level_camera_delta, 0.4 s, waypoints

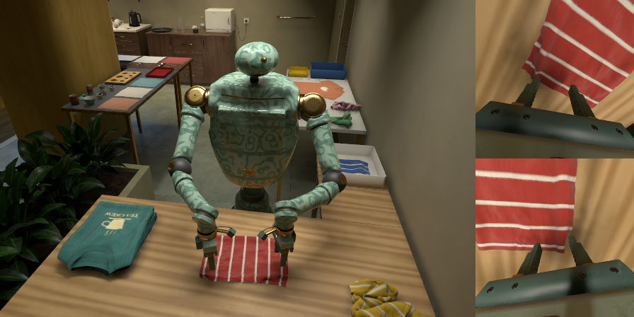R -100 935 835, 5 100 -4, 19 -5 -98, 53. L 156 932 852, -3 100 -2, -19 1 98, 58. Base. Camera 1801, 0 51 86, 100 0 0

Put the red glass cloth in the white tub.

R530500500498462503507 L477499543500462501506 B500500500
